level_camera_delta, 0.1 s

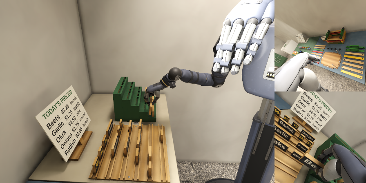R 66 479 885, -15 99 4, -99 -15 8, 7, tips 15 35 124, 24 57 125, 6 58 125, -10 42 56, -22 42 51. L 202 97 361, 0 100 0, 72 0 69, 96, tips 15 12 123, 21 -106 124, 4 -106 125, -13 -107 122, -28 -104 102. Base. Camera 633, -1 41 91, 100 3 0

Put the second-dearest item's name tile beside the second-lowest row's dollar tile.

R492498551504500514493t502512496i499494498m499495497r500500500l501499501 L500500500
